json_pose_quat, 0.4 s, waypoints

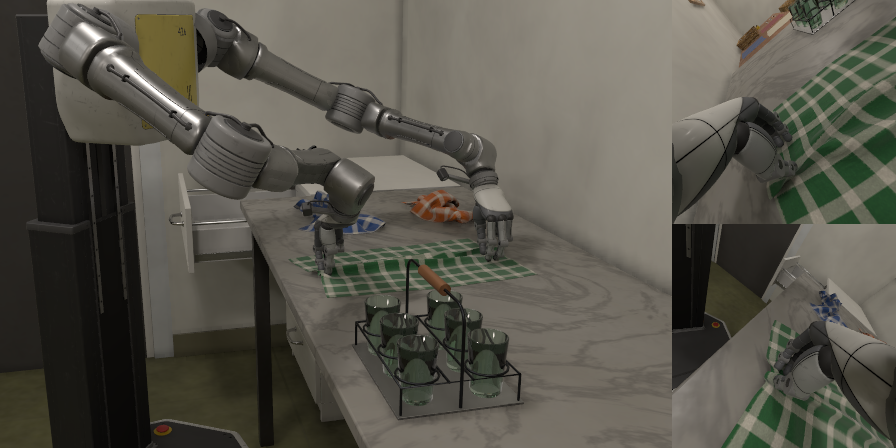R 439 61 816, -2 2 -100, -57 82 3, 6, tips 17 41 133, 26 63 135, 7 63 135, -11 44 70. L 746 268 819, 1 -2 -100, -57 82 -2, 31, tips 14 -26 135, 26 -72 135, 7 -73 135, -11 -43 71. Base. Camera 938 -1341 1319, -31 91 -26, 95 32 0
{"right": {"position": [0.439, 0.061, 0.816], "rotation": [0.006, 0.298, -0.955, -0.011], "gripper": 0.006, "thumb": [0.017, 0.041, 0.133], "index": [0.026, 0.063, 0.135], "middle": [0.007, 0.063, 0.135], "ring": [-0.011, 0.044, 0.070]}, "left": {"position": [0.746, 0.268, 0.819], "rotation": [0.004, -0.298, 0.955, -0.009], "gripper": 0.031, "thumb": [0.014, -0.026, 0.135], "index": [0.026, -0.072, 0.135], "middle": [0.007, -0.073, 0.135], "ring": [-0.011, -0.043, 0.071]}, "base": [0.000, 0.000, 0.000]}

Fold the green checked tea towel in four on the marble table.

{"right": {"position": [0.439, 0.061, 0.814], "gripper": 0.009, "thumb": [0.016, 0.039, 0.134], "index": [0.026, 0.064, 0.135], "ring": [-0.011, 0.043, 0.070]}, "left": {"position": [0.745, 0.268, 0.839], "rotation": [0.004, -0.297, 0.955, -0.010], "gripper": 0.033, "thumb": [0.014, -0.025, 0.134], "index": [0.026, -0.076, 0.135], "middle": [0.007, -0.076, 0.135]}}
